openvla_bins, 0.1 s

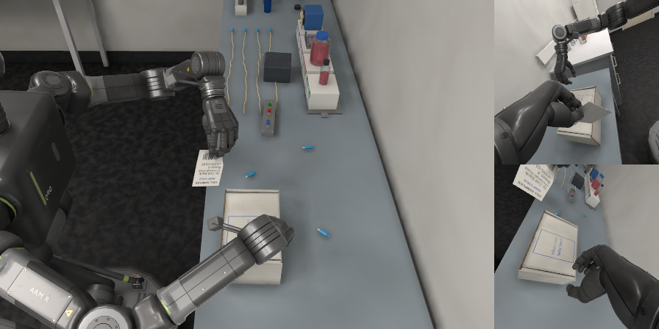R 41 200 966, -4 70 71, 34 -66 67, 34, tips 15 22 124, 21 70 125, 4 71 125, -12 73 122, -28 75 109. L -87 -32 1069, -9 86 51, -42 -49 76, 0, tips 16 -42 125, 22 -52 126, 4 -54 125, -12 -49 120, -28 -50 110. Base. Camera 1018, 0 -69 -72

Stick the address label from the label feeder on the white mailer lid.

130 129 129 129 122 120 95 128 128 128 128 128 128 128 128 128 128 128 128 128 128 128 127 130 125 127 127 127 0 128 128 128 128 128 128 128 128 128 128 128 128 128 128 128 128 128 128
